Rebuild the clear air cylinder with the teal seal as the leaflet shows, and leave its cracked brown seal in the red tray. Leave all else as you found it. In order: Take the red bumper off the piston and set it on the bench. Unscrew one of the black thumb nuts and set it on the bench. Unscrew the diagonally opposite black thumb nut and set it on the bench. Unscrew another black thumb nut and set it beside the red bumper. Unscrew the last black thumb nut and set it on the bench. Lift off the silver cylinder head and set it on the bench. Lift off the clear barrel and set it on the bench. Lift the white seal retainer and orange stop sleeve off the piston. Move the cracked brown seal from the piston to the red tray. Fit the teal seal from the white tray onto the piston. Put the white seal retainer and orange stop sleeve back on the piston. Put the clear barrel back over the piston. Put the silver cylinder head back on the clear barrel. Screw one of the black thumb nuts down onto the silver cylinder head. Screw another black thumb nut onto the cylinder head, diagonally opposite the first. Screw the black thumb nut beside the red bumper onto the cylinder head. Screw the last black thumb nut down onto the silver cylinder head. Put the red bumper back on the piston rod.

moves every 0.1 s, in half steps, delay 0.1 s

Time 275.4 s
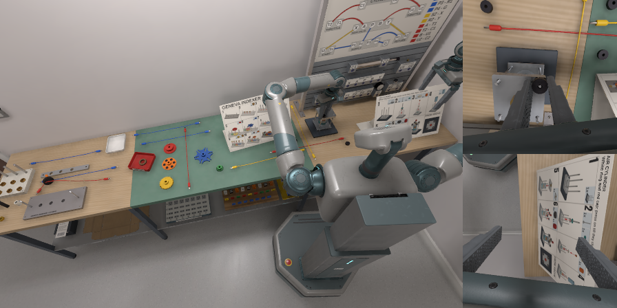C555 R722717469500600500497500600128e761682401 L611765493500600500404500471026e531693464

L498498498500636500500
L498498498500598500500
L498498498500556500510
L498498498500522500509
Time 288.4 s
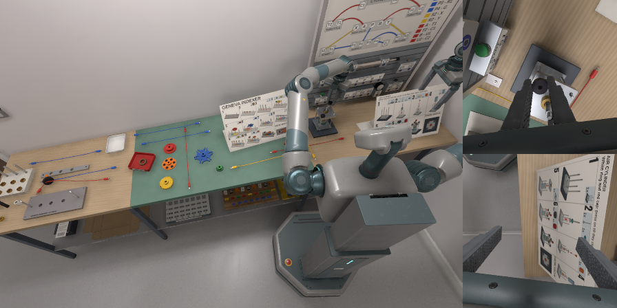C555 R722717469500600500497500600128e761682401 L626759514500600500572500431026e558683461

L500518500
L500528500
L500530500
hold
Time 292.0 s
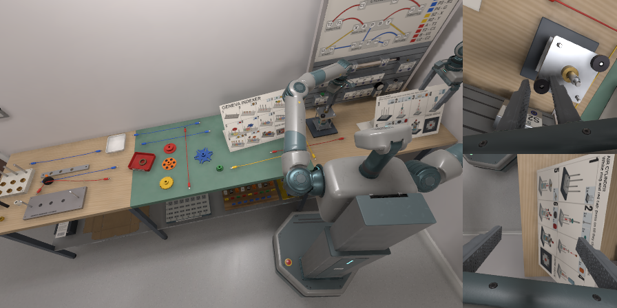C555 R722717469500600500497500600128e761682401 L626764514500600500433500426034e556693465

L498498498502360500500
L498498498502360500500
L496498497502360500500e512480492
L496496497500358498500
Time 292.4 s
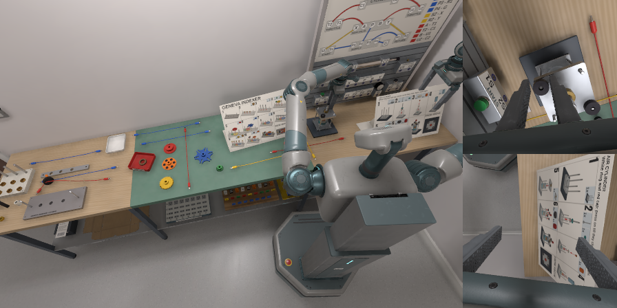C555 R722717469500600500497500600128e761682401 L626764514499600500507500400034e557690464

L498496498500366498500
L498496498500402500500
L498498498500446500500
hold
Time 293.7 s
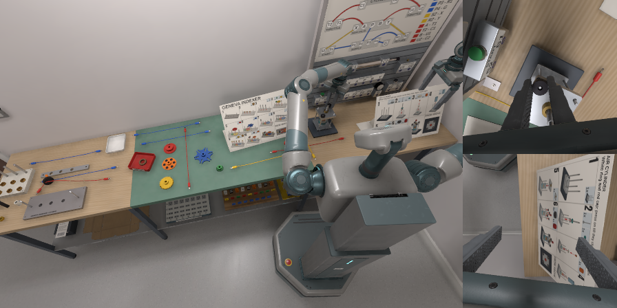C555 R722717469500600500497500600128e761682401 L626764514500600500571500430026e558686462

L499498496500620500500
L498498498500636500500e499522506
L498498498500640498500
L498498500500642498500
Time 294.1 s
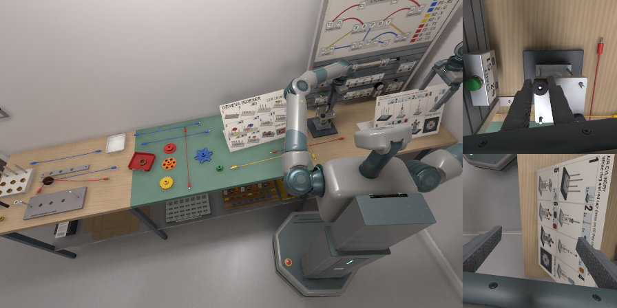C555 R722717469500600500497500600128e761682401 L626764514500600500522500403026e557689463

L498498500500642500500
L498498502500642500500
L498498502500640500500
L499498504500640500500
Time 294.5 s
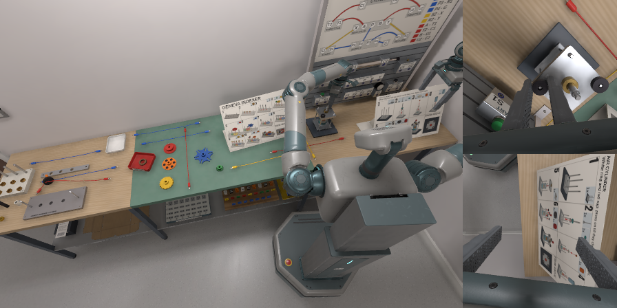C555 R722717469500600500497500600128e761682401 L626764513500600500445500416026e556692464

L499498504500640498500
L499498504500642498500e504514503
L501498504502642498500
L501498504502634498500
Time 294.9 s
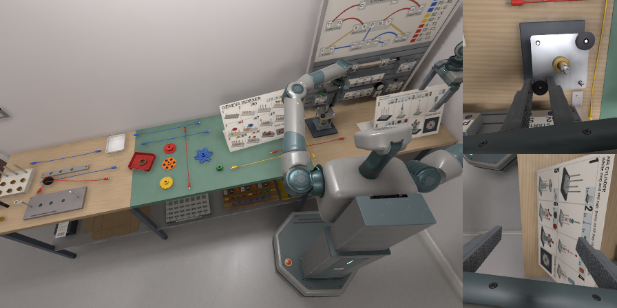C555 R721717469500600500497500600128e761682401 L625764513500600499400499491025e555696465

L503498505502598498500
L503498505502554498510
L503498505502522498509
hold
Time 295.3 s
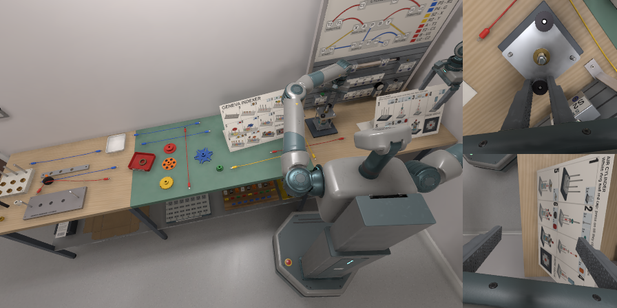C555 R721717469500600500497500600128e761682401 L625764513499600499409499540025e555697466

hold
L496496497500492498500
L496496497500454498500
L498498498500412498500
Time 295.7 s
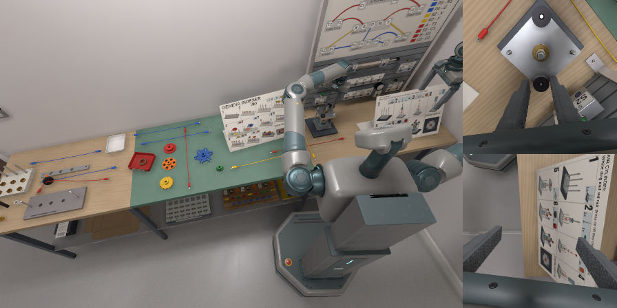C555 R722717469500600500497500600128e761682401 L626764514500600500409500542034e555697466

L498498498500378500500
L498498498500364500500
L498496498500360500500
L498498498500360500500
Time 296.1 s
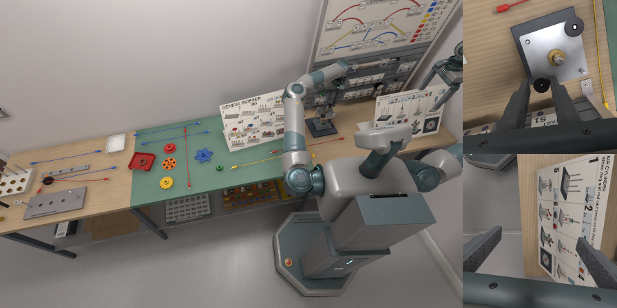C555 R722717469500600500497500600128e761682401 L626764514500600500403500476034e555695465

L498498498500360500500e511482494
L498498498500358500500
L498498498500358500500
L498498498500358500500
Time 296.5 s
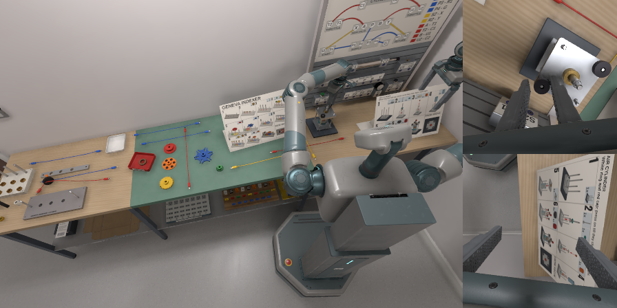C555 R722717469500600500497500600128e761682401 L626764514500600500449500414034e556692464

L499498496500358500500
L496498497502358500500
L496496497502358500500e514478492
L498498498502366500500
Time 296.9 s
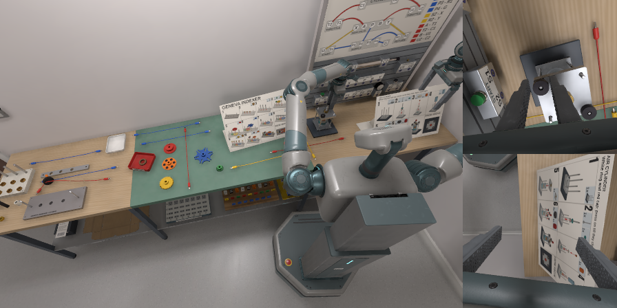C555 R722717469500600500497500600128e761682401 L626764514500600500517500402034e557690464

L498498498500404500500
L498498498500446500500
hold
L496498497
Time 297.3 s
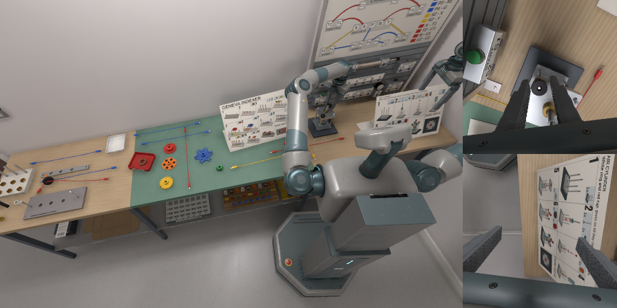C555 R722717469500600500497500600128e761682401 L626764514500600500570500429034e558686462

hold
L496498497500500500466
hold
hold
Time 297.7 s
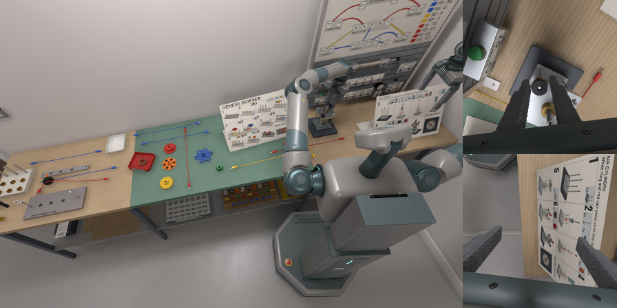C555 R722717469500600500497500600128e761682401 L626764514500600500572500431026e558686462

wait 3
L499498496500546498500
L499498496500590498500
L499498496500624498500
L498498498500636500500
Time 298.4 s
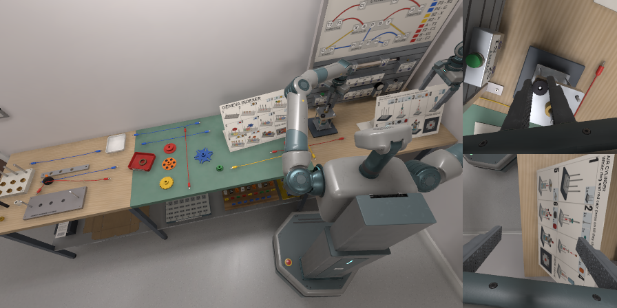C555 R722717469500600500497500600128e761682401 L626764514500600500557500418026e558687463

L498498498500640500500e501522506
L498498500500642500500
L498498500500642500500
L498498502500642500500
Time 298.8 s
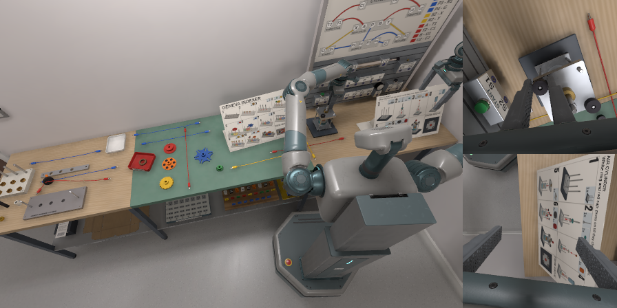C555 R722717469500600500497500600128e761682401 L626764514500600500483500402026e556690464

L498498502498642500500
L500498502498640500500
L499498504500640500500
L499498504500642498500
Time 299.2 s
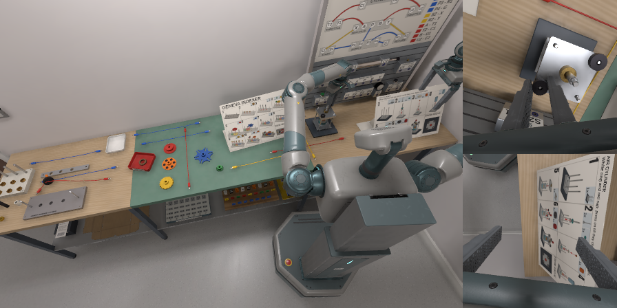C555 R721717469500600500497500600128e761682401 L626764513500600499412499453026e555695465

L501498504502642498500
L501498504502634498500e506512503
L503498505502596498500
L503498505502554498510
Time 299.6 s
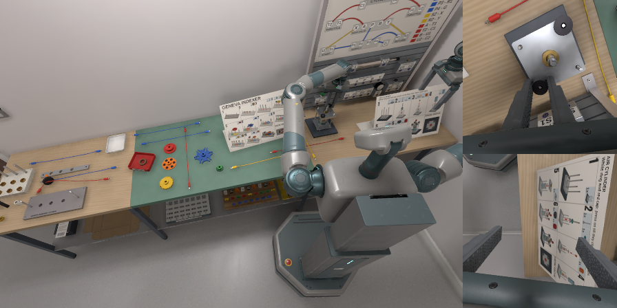C555 R721717469500600500497500600128e761682401 L625764513499600499402500520025e555697466

L503498505502522498509
hold
hold
L497496495500492498500
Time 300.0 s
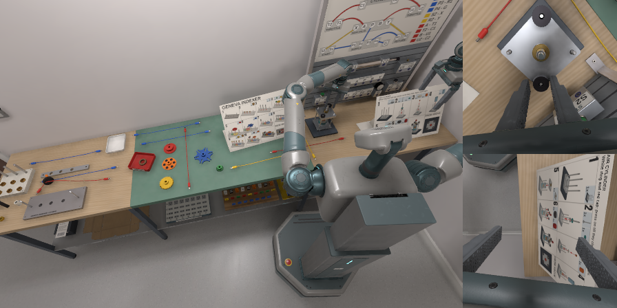C555 R722717469500600500497500600128e761682401 L626765514500600500410500543034e556698466

L497496495500454500500
L498498498500412500500
L498498498500380500500
L498498498500364500500
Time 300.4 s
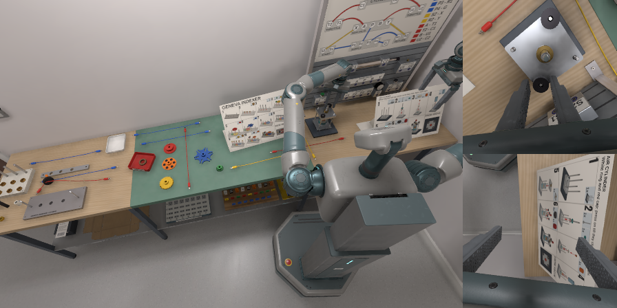C555 R721717469500600500497500600128e761682401 L626764514500600500403500524034e555697466

L498496498500360500500
L496498497500358500500e511484496
L498498498502358500500
L498498498502358500500
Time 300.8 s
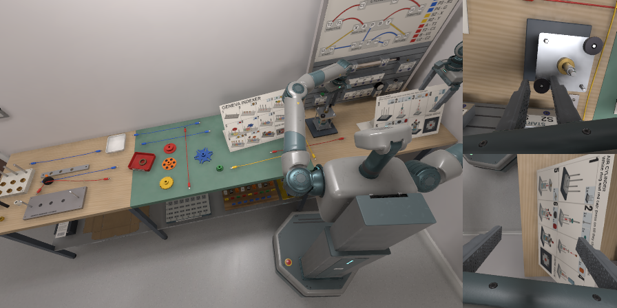C555 R722717469500600500497500600128e761682401 L626764514500600500414500449034e556695465

L498498498500358500500
L498498498500358498500
L498498498500360498500
L498498498500360500500e512478490
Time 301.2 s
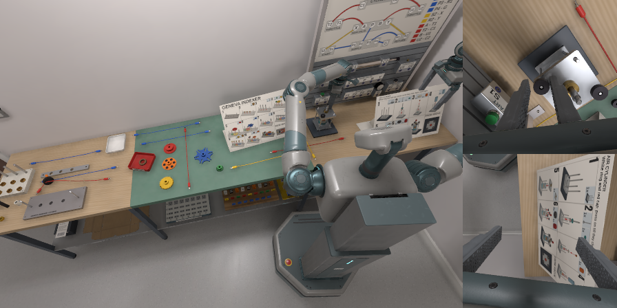C555 R722717469500600500497500600128e761682401 L626764514500600500478500403034e557692464

L498496498500358500500
L498496498502366500500
L496498497502402500500
L496498497
